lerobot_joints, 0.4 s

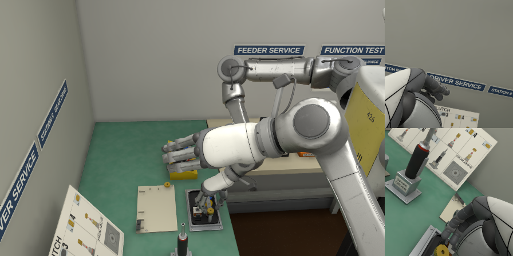R joints 79 36 -123 120 10 -68 126, 517 -39 885, 4 0 -100, 98 21 4, 31, tips 15 27 134, 26 74 135, 7 74 135, -11 43 71. L joints 45 75 -7 135 68 -79 105, 586 265 1394, 34 -66 -67, -90 -43 -3, 104, tips 9 10 133, 25 -112 135, 7 -113 135, -11 -113 131. Torso joints 833. Camera 600 762 1776, 0 -83 -56, -100 -2 4
{"right_j1.pos": 78.9, "right_j2.pos": 35.5, "right_j3.pos": -123.0, "right_j4.pos": 120.0, "right_j5.pos": 10.5, "right_j6.pos": -67.7, "right_j7.pos": 126.2, "right_grip.pos": 30, "right_thumb_x.pos": 14.7, "right_thumb_y.pos": 27.0, "right_thumb_z.pos": 134.3, "right_index_x.pos": 25.7, "right_index_y.pos": 74.0, "right_index_z.pos": 135.4, "right_middle_x.pos": 7.2, "right_middle_y.pos": 73.8, "right_middle_z.pos": 134.9, "right_ring_x.pos": -10.7, "right_ring_y.pos": 43.5, "right_ring_z.pos": 71.3, "left_j1.pos": 45.2, "left_j2.pos": 74.8, "left_j3.pos": -6.6, "left_j4.pos": 134.8, "left_j5.pos": 68.3, "left_j6.pos": -79.1, "left_j7.pos": 105.0, "left_grip.pos": 100, "left_thumb_x.pos": 8.8, "left_thumb_y.pos": 9.9, "left_thumb_z.pos": 133.1, "left_index_x.pos": 24.9, "left_index_y.pos": -112.5, "left_index_z.pos": 134.8, "left_middle_x.pos": 6.5, "left_middle_y.pos": -112.5, "left_middle_z.pos": 135.3, "left_ring_x.pos": -11.4, "left_ring_y.pos": -113.1, "left_ring_z.pos": 131.3, "t1.pos": 832.8}

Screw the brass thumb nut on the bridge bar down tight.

{"right_j1.pos": 80.7, "right_j2.pos": 44.2, "right_j3.pos": -125.2, "right_j4.pos": 107.6, "right_j5.pos": -13.9, "right_j6.pos": -17.8, "right_j7.pos": 102.9, "right_grip.pos": 30, "right_thumb_x.pos": 14.4, "right_thumb_y.pos": 26.4, "right_thumb_z.pos": 134.3, "right_index_x.pos": 25.7, "right_index_y.pos": 74.0, "right_index_z.pos": 135.4, "right_middle_x.pos": 7.2, "right_middle_y.pos": 73.8, "right_middle_z.pos": 134.9, "right_ring_x.pos": -10.7, "right_ring_y.pos": 43.3, "right_ring_z.pos": 70.8, "left_j1.pos": 45.2, "left_j2.pos": 74.8, "left_j3.pos": -6.5, "left_j4.pos": 134.7, "left_j5.pos": 68.4, "left_j6.pos": -79.1, "left_j7.pos": 105.0, "left_grip.pos": 100, "left_thumb_x.pos": 8.8, "left_thumb_y.pos": 9.9, "left_thumb_z.pos": 133.1, "left_index_x.pos": 24.9, "left_index_y.pos": -112.5, "left_index_z.pos": 134.8, "left_middle_x.pos": 6.5, "left_middle_y.pos": -112.5, "left_middle_z.pos": 135.3, "left_ring_x.pos": -11.4, "left_ring_y.pos": -113.1, "left_ring_z.pos": 131.3, "t1.pos": 832.5}
